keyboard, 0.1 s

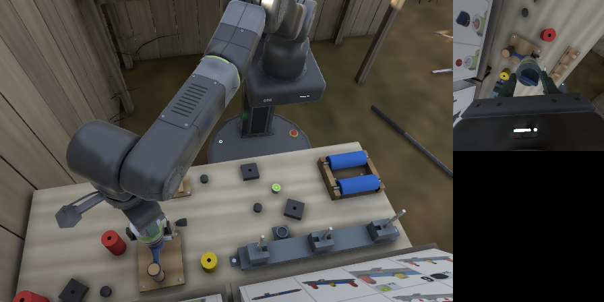R -149 560 218, 0 100 0, -67 0 74, 52. Camera 750, 1 83 55, 100 -1 0

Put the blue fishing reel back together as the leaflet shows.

-
